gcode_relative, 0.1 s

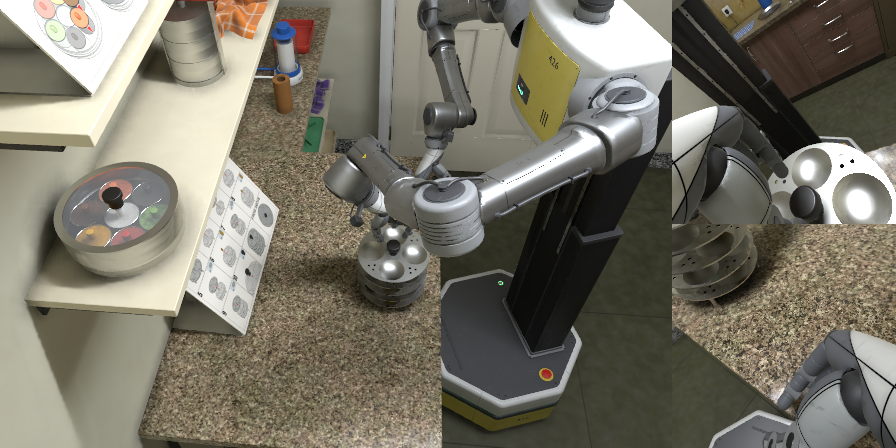R 246 -127 910, -42 55 -72, 88 5 -47, 13, tips 15 30 134, 16 72 136, 7 47 80, -11 44 71. L 464 85 1063, 0 0 -100, 100 -2 0, 26, tips 14 -22 134, 17 -81 135, 7 -47 80, -11 -44 71. Base. Camera 745 899 2141, -11 -63 -77, -97 22 -4

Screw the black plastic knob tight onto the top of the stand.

T1 G91 G1 X0.0 Y0.0 Z0.0 A0.0 B0.0 C0.0 S13.1
T2 G91 G1 X-5.5 Y8.3 Z3.8 A0.0 B0.0 C0.0 S26.1
